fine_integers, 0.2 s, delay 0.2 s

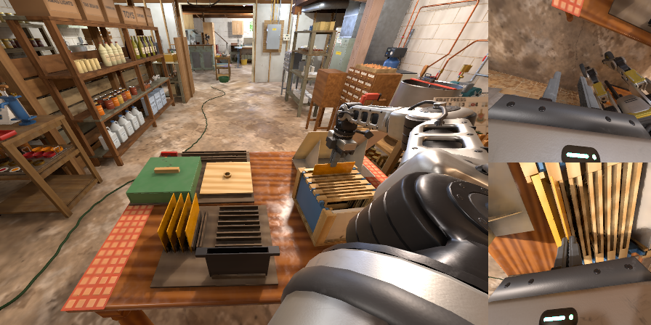R 250 -727 227, 0 0 -100, -77 63 0, 2. L 410 190 329, 0 0 -100, -63 -77 0, 34. Base. Head -46 36. Camera 101 -63 644, 57 -58 -58, -72 -70 0
24997,-72660,22665,13414,-28358,-3,180,40993,19044,32897,29564,-10568,26,3370,0,0,0,-8004,6200

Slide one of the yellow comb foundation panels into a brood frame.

25017,-72613,19586,13423,-28358,34,0,40991,19054,32893,29565,-10566,23,3370,0,1,2,-8001,6200
